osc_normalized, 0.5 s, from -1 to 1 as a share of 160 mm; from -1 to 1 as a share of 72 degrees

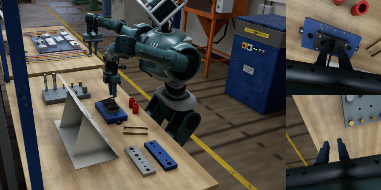R 289 -402 241, 0 0 -100, 100 0 0, 22. L 294 -48 120, -6 0 -100, -12 99 0, 26. Base. Camera 800 1300 809, -41 -80 -43, -90 44 4

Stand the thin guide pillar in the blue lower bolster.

[0.000, 0.000, 0.000, 0.000, 0.000, 0.000, 0.60, -0.004, -0.002, -0.056, 0.000, 0.000, -0.007, 0.53, 0.000, 0.000, 0.000]
